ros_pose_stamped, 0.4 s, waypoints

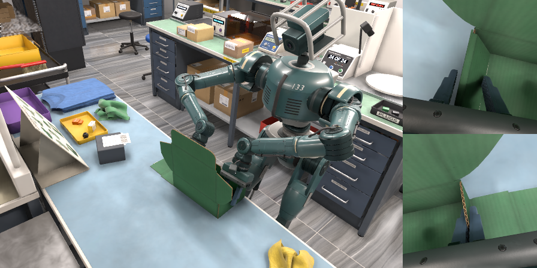R 541 -118 889, 62 6 -78, 10 -99 0, 2. L 492 98 896, 45 8 -89, 11 -99 -3, 43. Base. Camera 1119 633 1726, -56 -62 -56, -76 65 4
right_pose: {position: {x: 0.5412, y: -0.1177, z: 0.8886}, orientation: {x: -0.943, y: -0.048, z: -0.330, w: 0.016}}
right_gripper: {position: 0.0022}
left_pose: {position: {x: 0.4917, y: 0.0977, z: 0.8963}, orientation: {x: -0.971, y: -0.050, z: -0.233, w: 0.029}}
left_gripper: {position: 0.0434}
base: {forward: 0.0000, left: 0.0000, turn_left: 0.000}

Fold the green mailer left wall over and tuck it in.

right_pose: {position: {x: 0.5414, y: -0.1197, z: 0.8809}, orientation: {x: -0.935, y: -0.047, z: -0.352, w: 0.015}}
right_gripper: {position: 0.0000}
left_pose: {position: {x: 0.4908, y: 0.1089, z: 0.8923}, orientation: {x: -0.968, y: -0.061, z: -0.229, w: 0.079}}
left_gripper: {position: 0.0000}
base: {forward: 0.0000, left: 0.0001, turn_left: 0.000}
